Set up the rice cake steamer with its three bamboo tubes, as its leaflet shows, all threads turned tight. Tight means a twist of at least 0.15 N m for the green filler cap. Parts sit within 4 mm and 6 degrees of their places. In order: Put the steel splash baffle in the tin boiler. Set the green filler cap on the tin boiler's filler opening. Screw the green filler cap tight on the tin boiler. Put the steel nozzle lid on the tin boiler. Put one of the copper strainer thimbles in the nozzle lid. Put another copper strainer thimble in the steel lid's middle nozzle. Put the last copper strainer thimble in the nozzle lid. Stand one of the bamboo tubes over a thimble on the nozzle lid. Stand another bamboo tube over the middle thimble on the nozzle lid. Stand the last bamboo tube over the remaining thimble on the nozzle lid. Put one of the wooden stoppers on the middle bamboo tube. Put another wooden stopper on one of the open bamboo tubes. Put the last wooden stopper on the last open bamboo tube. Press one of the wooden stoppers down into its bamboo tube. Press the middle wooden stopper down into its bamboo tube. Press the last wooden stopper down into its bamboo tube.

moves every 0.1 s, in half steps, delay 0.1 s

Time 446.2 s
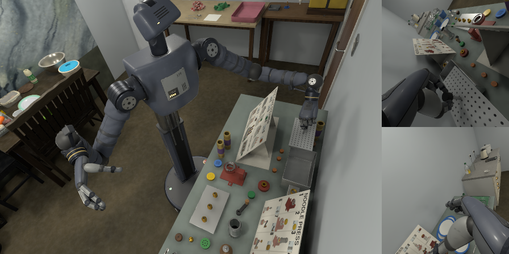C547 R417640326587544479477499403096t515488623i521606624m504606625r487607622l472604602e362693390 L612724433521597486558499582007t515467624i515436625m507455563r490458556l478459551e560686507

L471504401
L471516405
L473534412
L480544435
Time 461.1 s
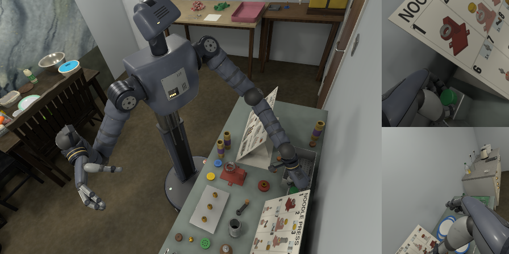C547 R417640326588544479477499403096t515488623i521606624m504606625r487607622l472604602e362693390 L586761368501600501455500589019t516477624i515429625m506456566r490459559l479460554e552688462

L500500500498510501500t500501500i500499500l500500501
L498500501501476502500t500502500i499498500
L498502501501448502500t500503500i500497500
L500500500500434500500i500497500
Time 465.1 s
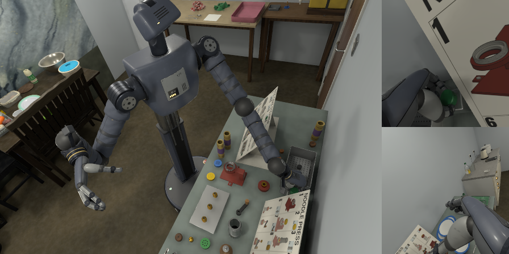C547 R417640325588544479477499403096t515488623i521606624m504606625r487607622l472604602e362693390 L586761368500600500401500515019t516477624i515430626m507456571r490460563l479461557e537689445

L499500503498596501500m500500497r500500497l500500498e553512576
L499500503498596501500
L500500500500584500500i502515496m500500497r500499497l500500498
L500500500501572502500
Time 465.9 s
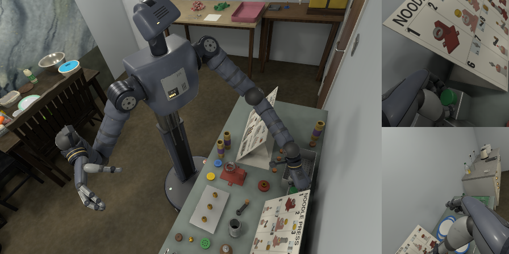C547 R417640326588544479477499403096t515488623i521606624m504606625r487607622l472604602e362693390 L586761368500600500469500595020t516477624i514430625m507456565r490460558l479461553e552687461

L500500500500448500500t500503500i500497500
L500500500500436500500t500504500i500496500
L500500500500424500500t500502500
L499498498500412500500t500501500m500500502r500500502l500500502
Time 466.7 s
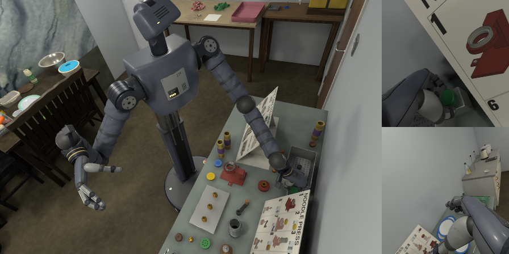C547 R417640326587544479477498403096t515488623i521606624m504606625r487607622l472604602e362693390 L586762368500600499406500534026t516481624i514424625m507456570r490461561l479461556e539691449

L500498500t500496500i500505500m500500501
L501500502500502500500t501500500i500501500
Lt500495499i500506499m500500499l500500499
L501500502500502500500t501490498i501510498m500500497r500500497l500500497
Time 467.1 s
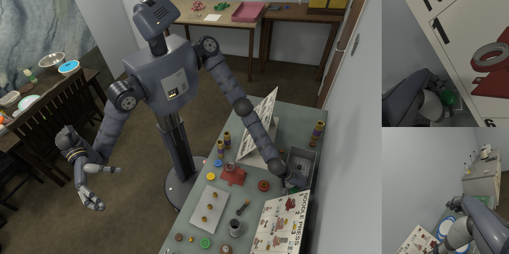C547 R417640326588544479477498403096t515488623i521606624m504606625r487607622l472604602e362693390 L586761367500600500401500511021t515479624i515428626m506457574r490460566l479461560e536688444

L500500500500528500500t500487497i501512497
L500500500500568500500m500500497r500500497l501500497
L498500501500592500500t500487497i501512497m500500497r500500497l501499498
L499500503500598500500m500500497l501499498
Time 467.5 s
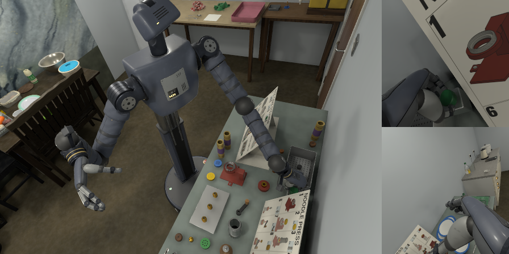C547 R417640325588543479477499403096t515488623i521606624m504606625r487607622l472604602e362693390 L586762367500600500406500535019t515477624i515430625m506457571r490460563l479461557e540692451

L501500502500590500500t500488498i502513497m500500497r500500497l500500498e550486545
L500500500499578503500m500500497r500500497l500500498
L500500500499568503500
L500500500498552501500t500493499i501507499r500500499
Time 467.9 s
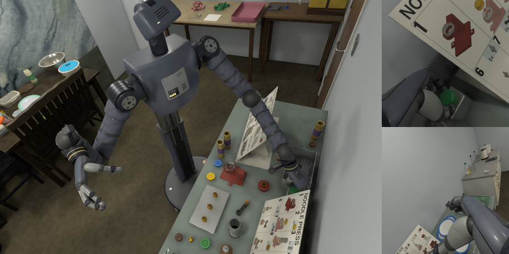C547 R417639326588544479477498403096t515488623i521606624m504606625r487607622l472604602e362693390 L586762368500600501448500585019t516477624i515429625m506457567r491460559l479460554e549690461

L501498502498528501500t501499500i500501500m500500501r500500501l500500501
L501500502500498500500t501501500i500498500m500500502
L500500500500464500500t500502500i500498500
L498500501500440500500t500503500i500497500r500500501e475526501
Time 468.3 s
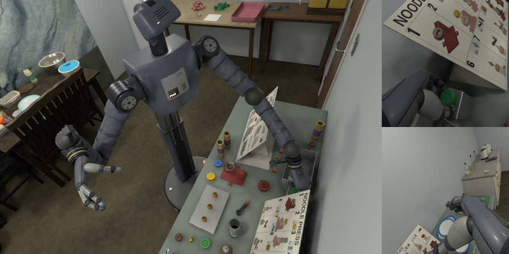C547 R417640326588544479477498403096t515488623i521606624m504606625r487607622l472604602e362693390 L586762368500600500467500595021t516478624i515428625m506457567r491460559l479460554e552688461

L499500498500428500500
L499500498500416500500
L501498497502404499500t500501500m500500502r500500502l500500501
L502500499502398499500t499501500i500499500m500500504r500500503l500500502
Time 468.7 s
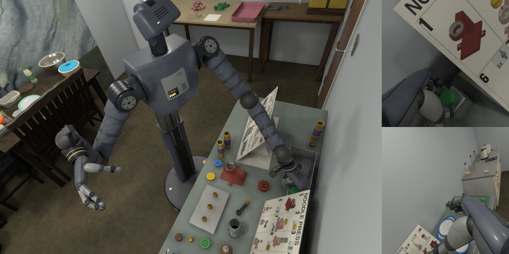C547 R417640326588544479477498403096t515488623i521606624m504606625r487607622l472604602e362693390 L586762368499600500424500565025t516481624i515425625m506457568r491460560l479460554e544693459

L499498498501410497500t499495500i500505500m500500506r499500505l500501505
L497498499501450497500
Li500505500
Lt500499500i500502500
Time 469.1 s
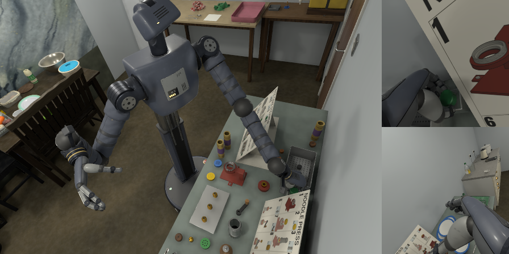C547 R417640325588544479477499403096t515488623i521606624m504606625r487607622l472604602e362693390 L586761367500600499401500512021t515478624i515428626m506457574r490460565l478461559e535689444

Lt500495499i500506499m500500499
Lt500489498i501511498m500500497r500500497l501500497
L500502500500514500500t500486497i501513497
L500502500500552500500m500500497
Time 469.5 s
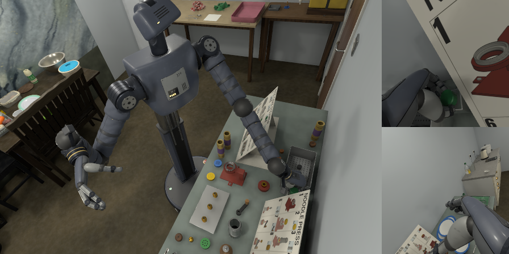C547 R417640326587544479477498403096t515488623i521606624m504606625r487607622l472604602e362693390 L586761368500600500401500511020t516478624i515429626m506457573r490460565l479461559e535689444

L501500502501586502500t500486497i502513497m500500497r500500497l501499498e546528580
L500500504500598500500m500500497l501499498
L502502503500594500500i502514497m500500497r500500497l500500498
L501502502500582500500m500500497r500499497l500500498
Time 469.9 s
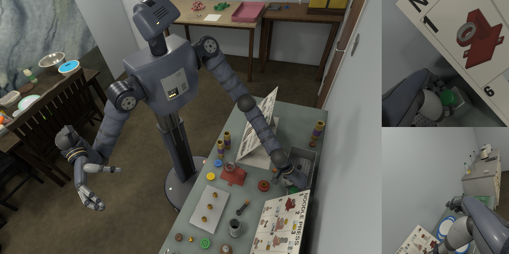C547 R417640326588543479477499403096t515488623i521606624m504606625r487607622l472604602e362693390 L586762368500600500420500561019t516477624i515429625m506457569r490460561l479460555e543693457

L501502502498572501500
L501500502499562503500t499490498i501510498m500500498r500500498l500500499
L503500501498538501500t500497499i501504499m500500501r500501501
L503500501498510501500t500501500i500499500l500500501
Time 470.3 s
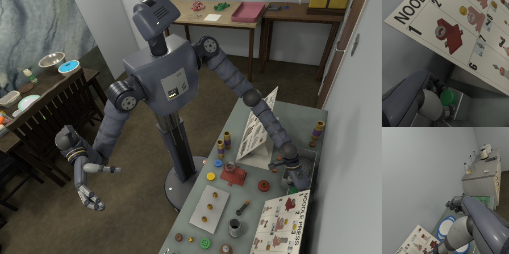C547 R417640326588543479477499403096t515488623i521606624m504606625r487607622l472604602e362693390 L586762368500600500464500593019t516477624i515429625m506457566r490460559l479460553e550689461

L501500502501476502500t500502500i500498500
L498502501501446502500t499503500i500497500
L499500498500430500500t499504500i500497500
L502498499499418498500t500503500i500497500
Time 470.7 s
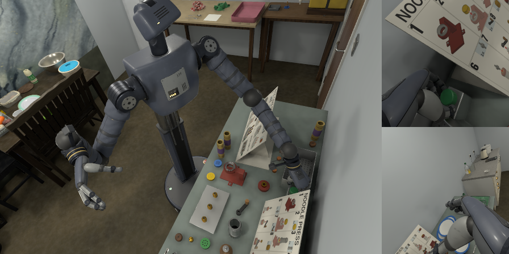C547 R417640326588544479477499403096t515488623i521606624m504606625r487607622l472604602e362693390 L586762368499600500451499587023t516479624i515427625m506457567r490460560l478460554e549691461

L502498499499408498500m500500501r500500501l501500501
L499500498502400499500t499501500i500499500m500500504r500499503l501501502
L499500498502402499500t499496500i500504500m500500507r500499506l501501505
L498498497501438497500t499495500i500505500
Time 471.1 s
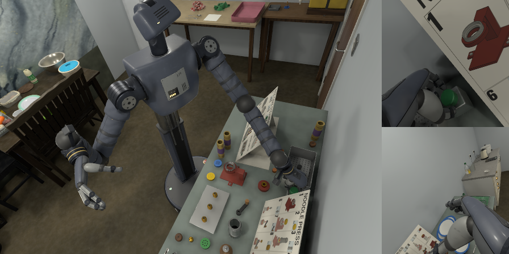C547 R417639326587544479477498403096t515488623i521606624m504606625r487607622l472604602e362693390 L587762368499600500407499538027t516482624i515424625m506457569r490460561l479460555e539693452

Li500505500l500500503
Lt500499500i500505500
Lt500501500i500503500
Lt500495499i500505499m500500499
